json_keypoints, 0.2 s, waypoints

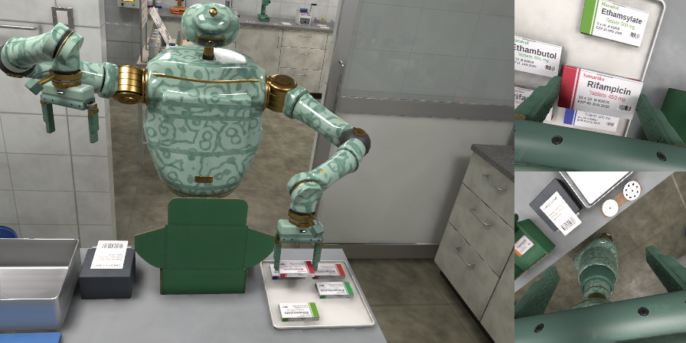R 399 -340 372, 0 0 -100, -42 -91 0, 110. L 553 227 79, 23 -2 -97, -2 -100 1, 93. Base. Camera 1438 -88 822, -87 18 -46, 15 98 10
{"right": {"points": [399.4, -340.2, 491.9, 426.5, -281.0, 372.0, 371.6, -398.8, 371.8]}, "left": {"points": [526.4, 228.7, 196.4, 552.4, 170.3, 80.2, 554.5, 282.9, 78.7]}, "base": [0.0, 0.0, 0.000]}

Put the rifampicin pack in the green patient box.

{"right": {"points": [398.3, -339.7, 492.0, 425.5, -280.5, 372.1, 370.6, -398.4, 372.0]}, "left": {"points": [477.7, 143.1, 240.4, 503.1, 86.6, 124.2, 505.1, 195.3, 122.6]}, "base": [0.1, -0.2, 0.000]}
